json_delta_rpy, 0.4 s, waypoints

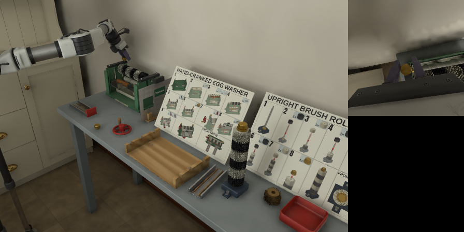R 841 406 972, 44 21 -87, 44 -90 0, 32. Base. Camera 572 -1267 1529, 28 83 -49, 95 -32 0

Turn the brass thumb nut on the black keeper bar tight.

{"arm": {"position": {"x": -29.6, "y": -5.8, "z": -0.1}, "rotation": {"roll": -0.2, "pitch": -0.2, "yaw": -0.1}}, "base": {"forward": 0.1, "left": -0.1, "turn_left": -0.1}}
